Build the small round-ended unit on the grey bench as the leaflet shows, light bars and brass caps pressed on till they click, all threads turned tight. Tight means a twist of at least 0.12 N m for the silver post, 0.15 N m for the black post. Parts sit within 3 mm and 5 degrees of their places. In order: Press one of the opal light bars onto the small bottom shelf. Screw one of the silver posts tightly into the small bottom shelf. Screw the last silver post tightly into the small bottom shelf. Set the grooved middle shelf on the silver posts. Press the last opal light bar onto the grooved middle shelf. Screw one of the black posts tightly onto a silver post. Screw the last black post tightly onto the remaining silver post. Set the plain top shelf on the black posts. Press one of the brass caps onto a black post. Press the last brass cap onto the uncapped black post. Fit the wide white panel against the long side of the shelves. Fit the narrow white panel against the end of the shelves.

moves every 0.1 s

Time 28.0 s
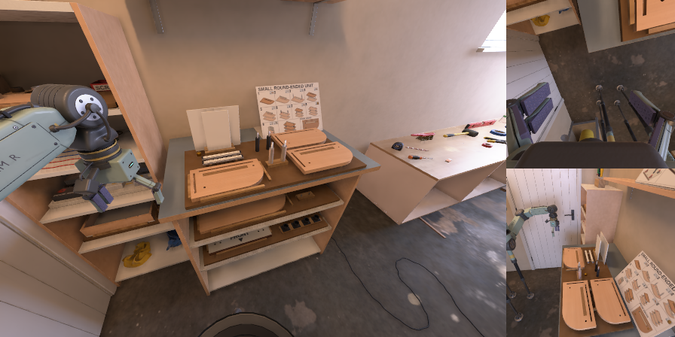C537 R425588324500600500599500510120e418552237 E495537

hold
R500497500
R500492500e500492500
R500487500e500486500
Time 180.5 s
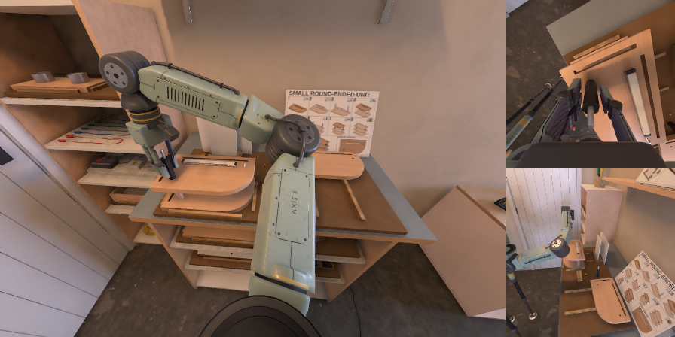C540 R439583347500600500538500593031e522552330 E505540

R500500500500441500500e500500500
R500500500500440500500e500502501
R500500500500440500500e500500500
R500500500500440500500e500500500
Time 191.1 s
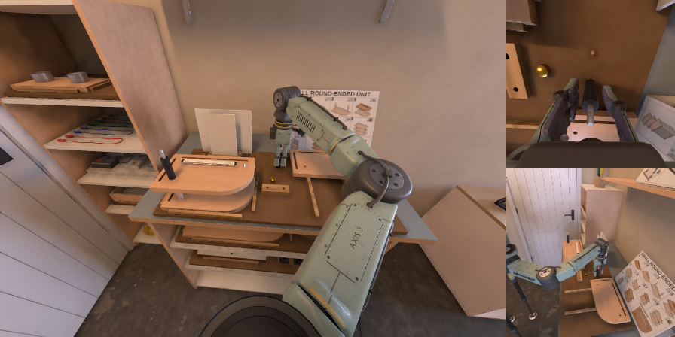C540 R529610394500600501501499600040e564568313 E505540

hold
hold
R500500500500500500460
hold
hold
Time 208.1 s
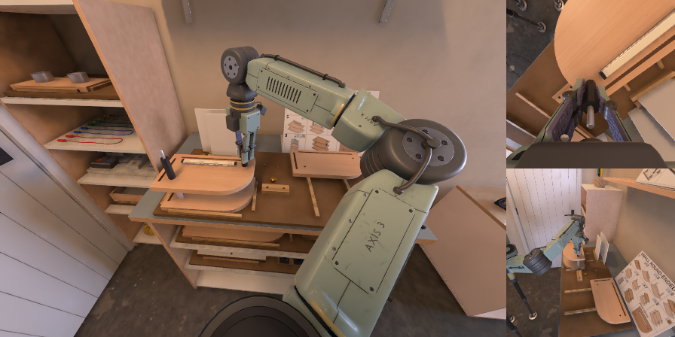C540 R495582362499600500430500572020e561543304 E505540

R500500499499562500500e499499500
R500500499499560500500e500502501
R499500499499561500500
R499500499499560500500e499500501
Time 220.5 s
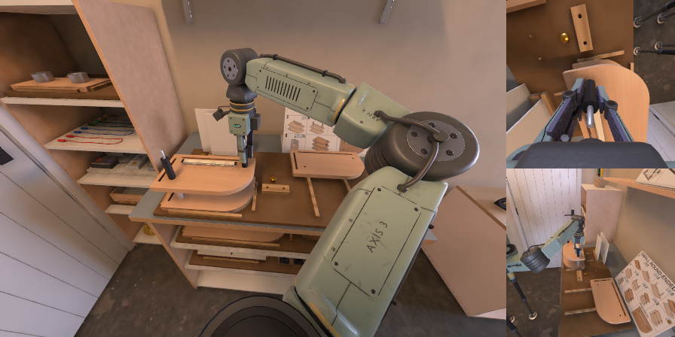C540 R495583361500600500484500401020e561541303 E505540

hold
hold
hold
R500500500500508500500
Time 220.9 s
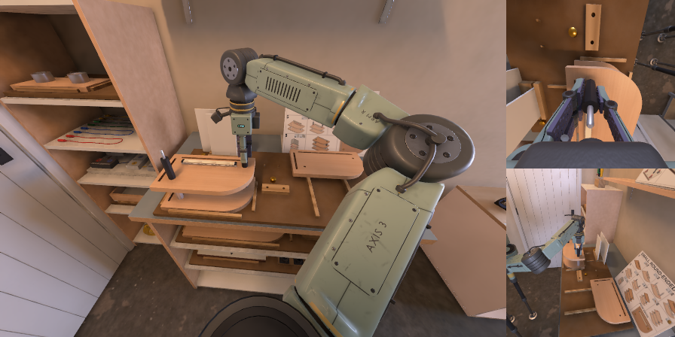C540 R495583361500600500496500400020e561542303 E505540

R500500500500515500500
R500500500500518500500
R500500500500517500500
R500500500500514500500
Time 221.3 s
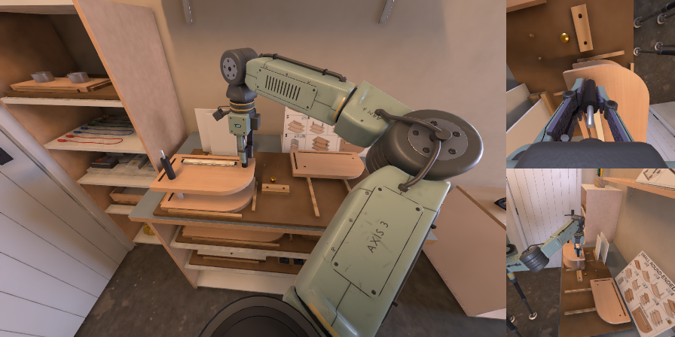C540 R495583361500600500471500404020e560539302 E505540

R500500500500509500500e501501501
R500500500500505500500
hold
hold
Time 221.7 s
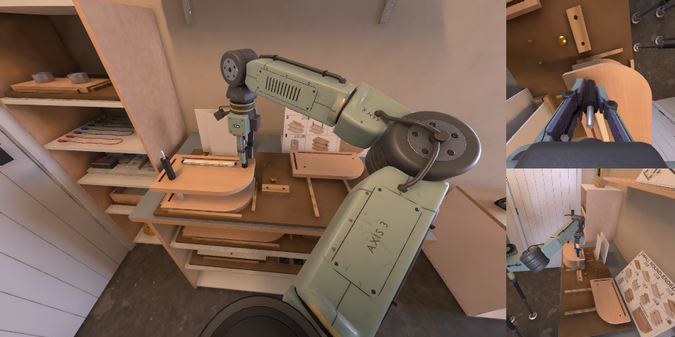C540 R495583361500600500466500406020e560540302 E505540

R500500500500501500520
hold
hold
hold
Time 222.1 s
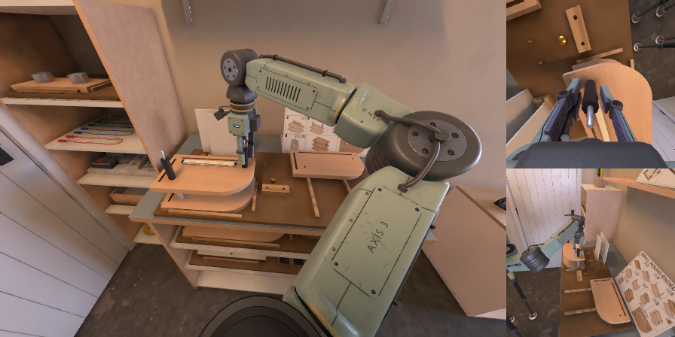C540 R495583361500600500465500406033e560540302 E505540

hold
hold
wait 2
R500493500501488500500
R500485500502474500500
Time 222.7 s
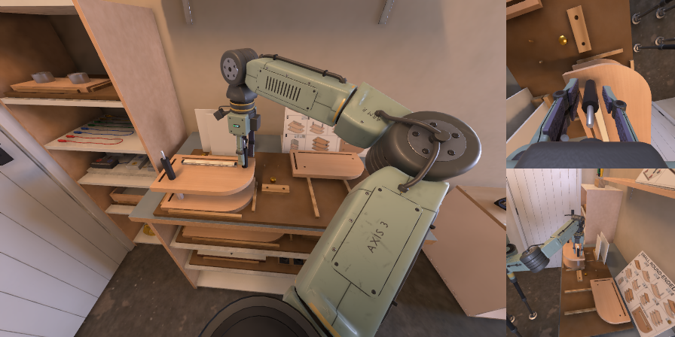C540 R495582361500600500471500404040e561540302 E505540

R499478500502463500500
R499474501502456500500
R500472501503452500500e498506506
R501472500503451500500e497505506
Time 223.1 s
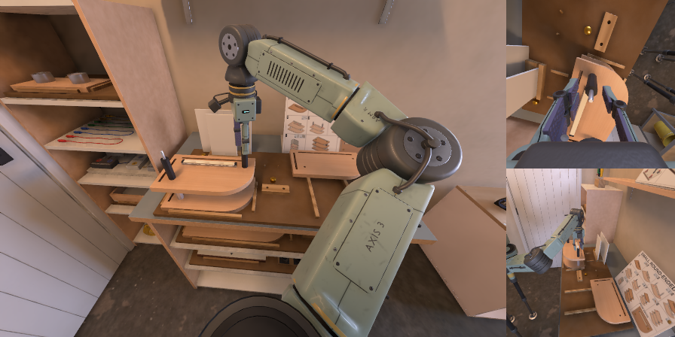C540 R495571362498600504532504405040e560543305 E505540

R500473500503453500500e496505507
R500475501503453500500e495505508
R505481501503455497500e496504506
R511488501503457494500e499500501
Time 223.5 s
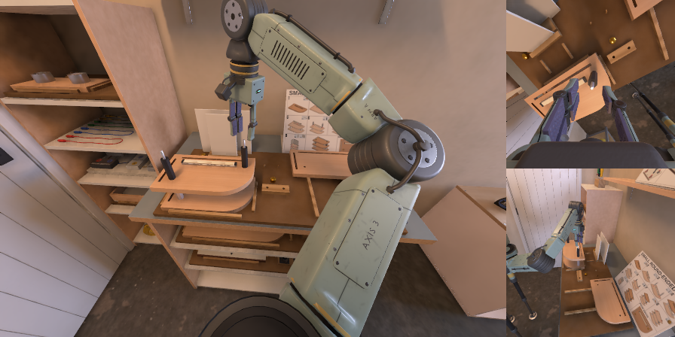C540 R495561362495600506580508440040e558545308 E505540

R518495503504457491500e504496493
R524500504505457489500e509496489
R527502504506455487500e513500487
R526502504506456487500e516496481
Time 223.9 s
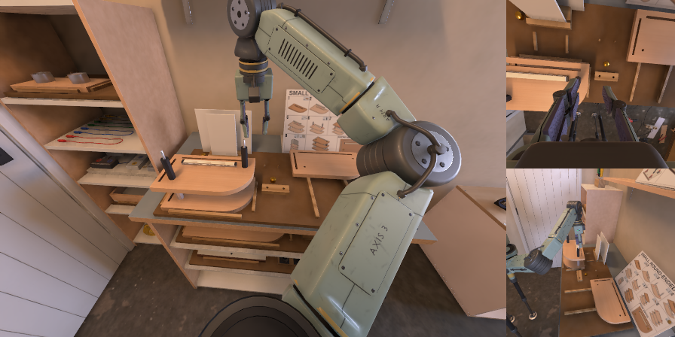C540 R505560363505599514599494508040e562544304 E505540

R526503505506456487500e518500480
R526503505506456487500e519506482
R526503505506456488500e520505477
R526502505506456488500e521509478
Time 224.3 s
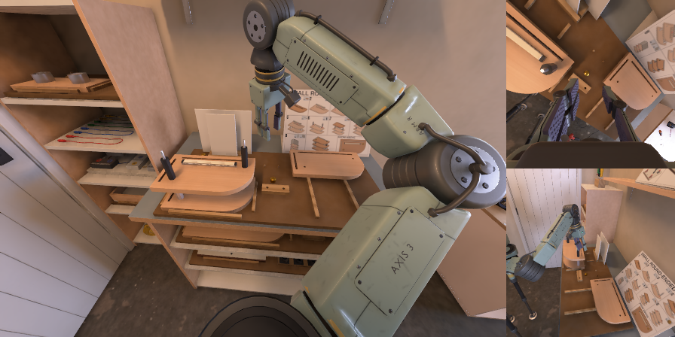C540 R515561365509596526577476559040e570545296 E505540

R526501504506456487500e522518482
R524502504506458488500e520516480
R519503504505466490500e516507477
R514501502503476493500e511505484
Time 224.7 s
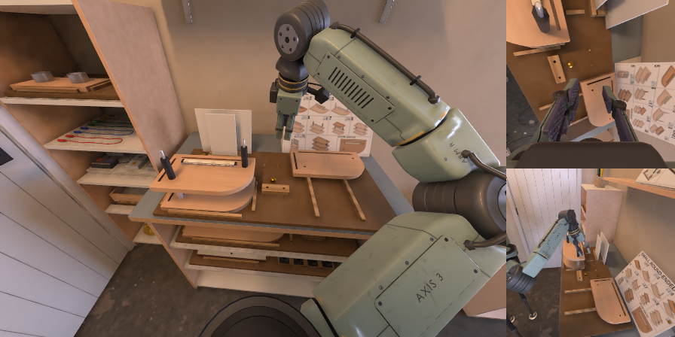C540 R525562367505592540523460589040e578551286 E505540

R506500501501488496500
hold
R500501500500499500500
hold
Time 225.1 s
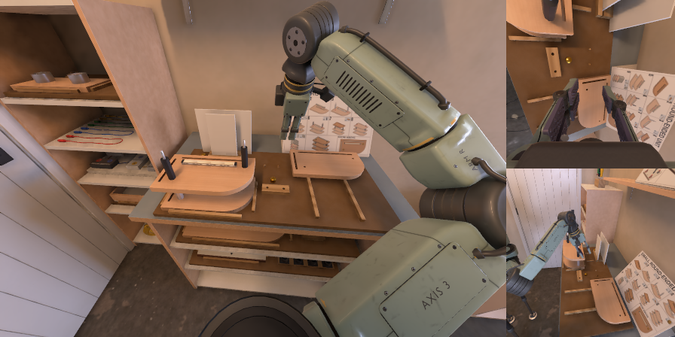C540 R528562368503591542507458590040e580552285 E505540

hold
hold
B493500500
B482499500
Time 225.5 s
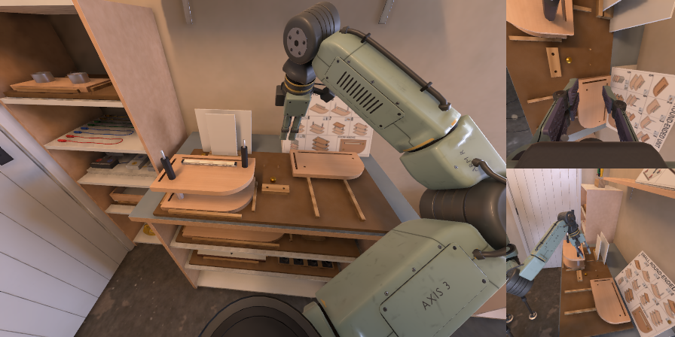C540 R528562368503591542507458590040e580552284 E505540

B468498500
B457498500
B447497499
B441497499
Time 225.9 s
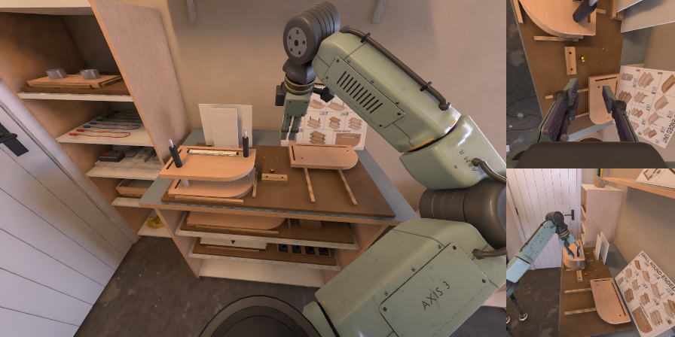C540 R528562367503591542507458591040e580552285 E505540

B437497499
B435497500
B439497500
B443497500
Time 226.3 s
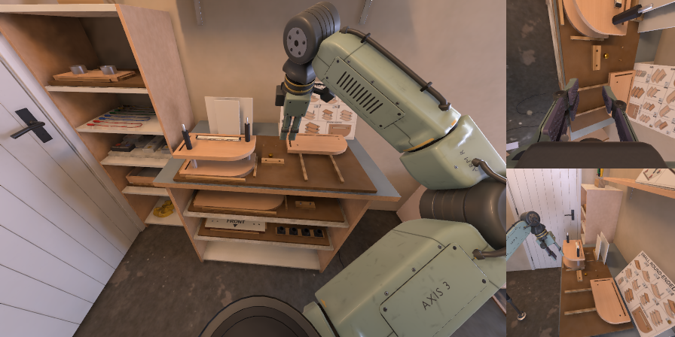C540 R528562368503591542507458590040e580552285 E505540

B450497499
B459498499
B471498500
B485499500
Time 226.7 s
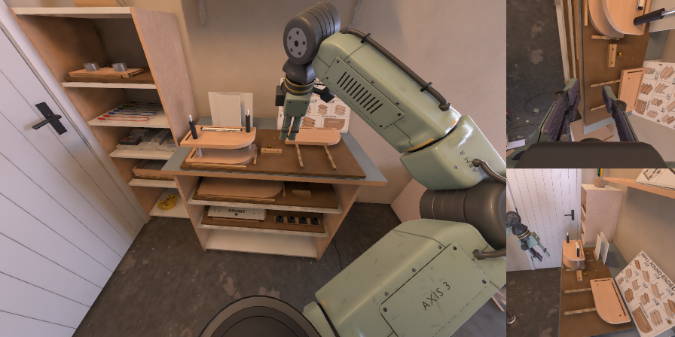C540 R528562368503591542507458590040e580552285 E505540

hold
hold
hold
hold
